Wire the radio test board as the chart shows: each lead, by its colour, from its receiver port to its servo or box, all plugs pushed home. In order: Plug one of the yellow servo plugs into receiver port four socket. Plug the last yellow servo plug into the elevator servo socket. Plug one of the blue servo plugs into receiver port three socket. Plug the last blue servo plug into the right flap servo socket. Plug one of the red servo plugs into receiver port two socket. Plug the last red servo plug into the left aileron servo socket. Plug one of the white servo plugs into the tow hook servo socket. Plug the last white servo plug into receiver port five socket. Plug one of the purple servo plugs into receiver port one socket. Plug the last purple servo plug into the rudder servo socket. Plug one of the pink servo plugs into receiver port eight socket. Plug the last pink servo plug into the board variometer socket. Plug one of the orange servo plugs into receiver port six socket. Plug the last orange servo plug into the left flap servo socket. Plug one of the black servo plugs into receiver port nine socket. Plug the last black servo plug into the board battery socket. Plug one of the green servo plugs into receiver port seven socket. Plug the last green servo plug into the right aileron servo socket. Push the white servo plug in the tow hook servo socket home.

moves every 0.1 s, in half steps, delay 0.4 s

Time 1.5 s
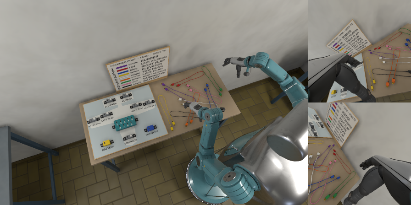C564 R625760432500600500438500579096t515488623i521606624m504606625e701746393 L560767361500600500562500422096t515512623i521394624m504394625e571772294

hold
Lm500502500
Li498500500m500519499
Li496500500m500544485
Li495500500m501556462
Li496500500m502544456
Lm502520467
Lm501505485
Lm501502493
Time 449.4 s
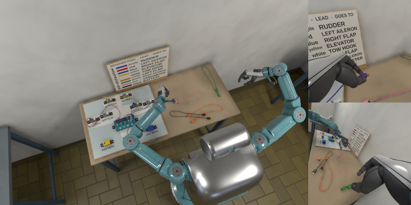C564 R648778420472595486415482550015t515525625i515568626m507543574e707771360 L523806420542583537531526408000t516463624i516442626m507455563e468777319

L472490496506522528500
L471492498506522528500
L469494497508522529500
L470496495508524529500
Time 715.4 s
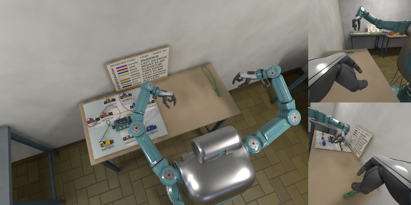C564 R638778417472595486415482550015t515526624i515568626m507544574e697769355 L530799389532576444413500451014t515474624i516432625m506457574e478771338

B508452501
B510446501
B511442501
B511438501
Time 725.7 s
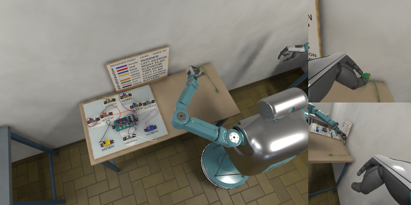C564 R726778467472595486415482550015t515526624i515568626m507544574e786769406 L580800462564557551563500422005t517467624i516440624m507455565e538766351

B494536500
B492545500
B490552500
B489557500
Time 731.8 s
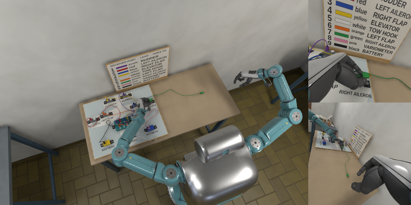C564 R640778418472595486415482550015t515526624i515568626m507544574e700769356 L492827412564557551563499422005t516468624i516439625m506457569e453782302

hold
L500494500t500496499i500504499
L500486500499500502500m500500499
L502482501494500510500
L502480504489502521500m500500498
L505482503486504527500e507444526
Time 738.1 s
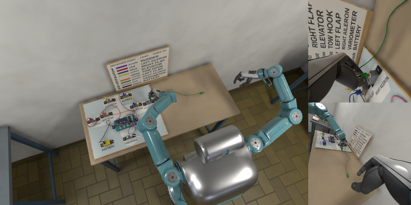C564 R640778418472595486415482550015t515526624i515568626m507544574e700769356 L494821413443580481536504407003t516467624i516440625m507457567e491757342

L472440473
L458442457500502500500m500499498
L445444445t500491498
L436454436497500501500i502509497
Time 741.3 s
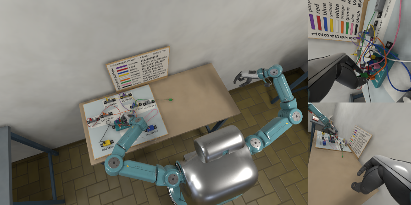C564 R640778418472595486415482550015t515526624i515568626m507544574e700769356 L447814364441578481533502406004t515466624i516440625m507455562e449759287

hold
hold
L497500508
L493500515
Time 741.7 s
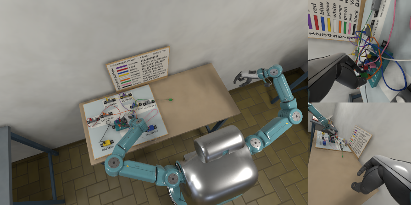C564 R640778418472595486415482550015t515526624i515568626m507544574e700769356 L447818363441578481533502406004t515466624i516440625m507455562e449761287

L491502518
L491504518
L496512510
L500518500
L500514496
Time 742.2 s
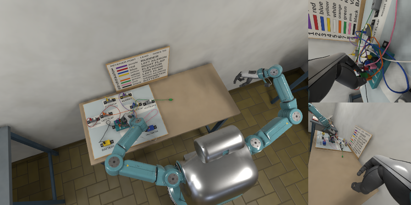C564 R640778418472595486415482550015t515526624i515568626m507544574e700769356 L446818365441578481533502405004t515466624i516440625m507455562e450761289

hold
hold
hold
L501508498509498501500t501492498i501508498
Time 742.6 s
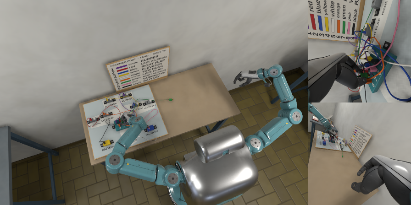C564 R640778418472595486415482550015t515526624i515568626m507544574e700769356 L445820367441578481533502406004t515466624i516440625m507455562e450762290

L500516496515494502500t501493498i501507498m500500501
L500516496
L498510499
L499506502494498499500t501494498i501507498m500501501
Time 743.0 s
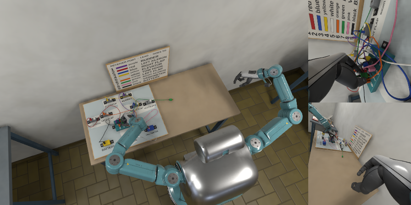C564 R640778418472595486415482550015t515526624i515568626m507544574e700769356 L445821366441579483533504406004t515466624i516440625m507455562e449762289

L499506502490496496500
L500506500504494500500t501492498i501508498
L499506497519492507500t501491498i501509497
Lt502490498i502510497m500499499
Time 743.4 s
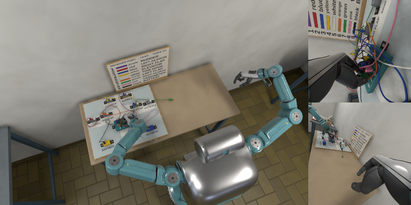C564 R640778417472595486415482550015t515526624i515568626m507544574e700769356 L445823366441579483536507407004t515466624i516440625m507455563e449763290

L500506500t502489497i502512496
L500506500494500499500t503488497i502513496e501492506
L498506499489500495500t503487496e504488512
L498506499490500496500
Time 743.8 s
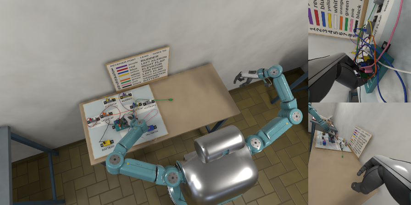C564 R640778417472595486415482550015t515526624i515568626m507544574e700769356 L445824366440579486539514409003t514466624i516440625m507456564e449764290

Li502514495
hold
hold
hold
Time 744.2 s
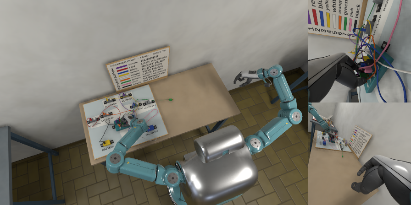C564 R640778418472595486415482550015t515526624i515568626m507544574e700769356 L445824366441579482539509409003t513465624i515439626m507455563e450763292

L504508498501492503500t504482493i504520492
L507510497504484509500t504477491i504524490
L507512497511480512500i505525490
L505514496518482509500
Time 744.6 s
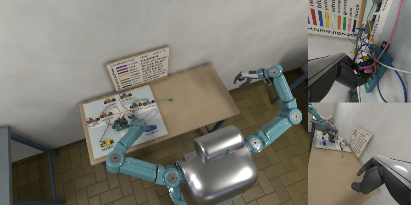C564 R640778418472595486415482550015t515526624i515568626m507544574e700769356 L445824366441579482539509409003t513465624i515439625m507455563e450763292

L503514495515496507500
L503512495507510504500
L501512494494516499500e493514474
L500512496484516492500e493512474
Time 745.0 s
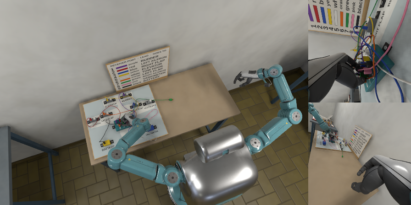C564 R640778418472595486415482550015t515526624i515568626m507544574e700769356 L446825366438576482549520415001t510463623i515439626m507455563e451764297

L498514496484508492500
L498512496493496496500
L499512497504484500500
L499512497514480504500
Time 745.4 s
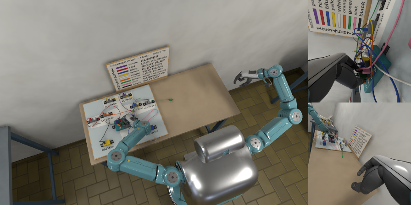C564 R640778417472595486415482550015t515526624i515568626m507544574e700769356 L447825366436576486542519411001t510462623i515438626m507455563e450766293

L499512497506490501500
L500510496495502497500
L498506496490512496500
L498504496490520496500
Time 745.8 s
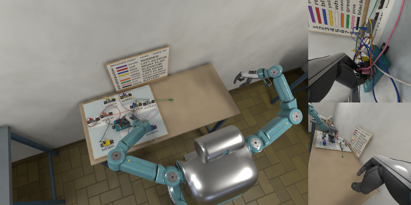C564 R640778418472595486415482550015t515526624i515568626m507544574e700769356 L447825366437576484549522415001t510462623i515438626m507455563e451767296

L498502496492520497500
L498500496494514499500
hold
L498502499
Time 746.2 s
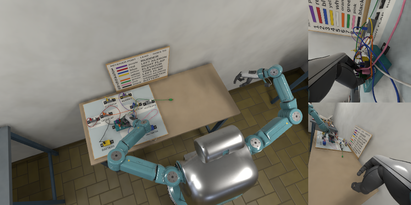C564 R640778418472595486415482550015t515526624i515568626m507544574e700769356 L446825366437576485542518411001t510463623i515439626m507455563e450767293

hold
hold
L498506499496490495500t506472487i506532484
L498508499496480491500t507470486i507534483
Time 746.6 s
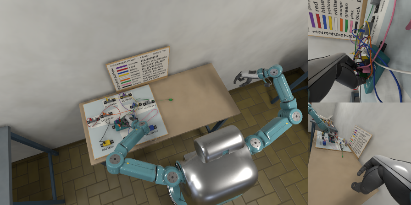C564 R640778418472595486415482550015t515526624i515568626m507544574e700769356 L446825366436576487537516408001t512463623i515439626m507455563e449767291

L500510500503480495500
L501512498509484501500e504500519
L500514496511486505500
L502514497513490506500
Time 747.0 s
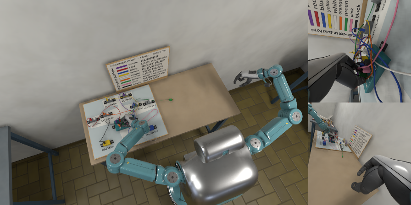C564 R640778418472595486415482550015t515526624i515568626m507544574e700769356 L446825366440578482544514411001t511463623i516439626m507455563e450766293

L503516495511500505500
L504518493507510504500
L501518494492518497500
L499518494481520493500
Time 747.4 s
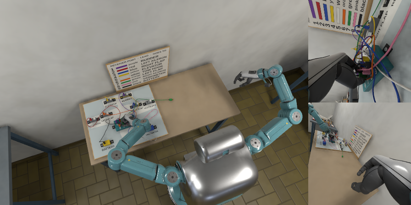C564 R640778418472595486415482550015t515526624i515568626m507544574e700769356 L446825366439578483551522417000t509462623i516439626m507455563e451766296

L499516494482508491500
L500518496490496494500
L500516496499488497500
L500516496506486501500
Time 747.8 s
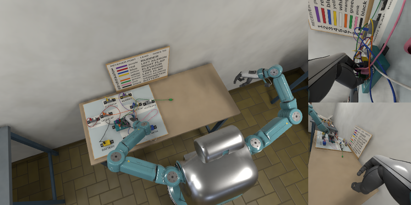C564 R640778417472595486415482550015t515526624i515568626m507544574e700769356 L447826366437577489542522412000t509462623i515439626m507455563e450767292

L500516496510484504500
L502514497510486504500
L502514497501496498500
L500512496492506495500
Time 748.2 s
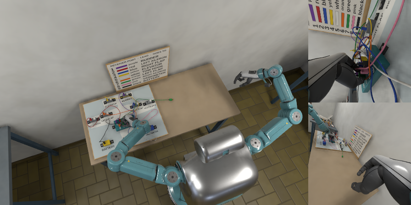C564 R640778417472595486415482550015t515526624i515568626m507544574e700769356 L446827366439577485548522415000t509462623i515439626m507455563e450767295

L499508494487516494500
L499504494487522494500e495492474
L498502496490522496500
L498502496492518497500
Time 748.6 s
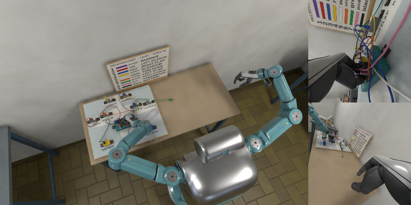C564 R640778417472595486415482550015t515526624i515568626m507544574e700769356 L447827366438577485551525417000t508462622i515439626m507455563e451768296

L498502499494512499500
hold
hold
L498502499
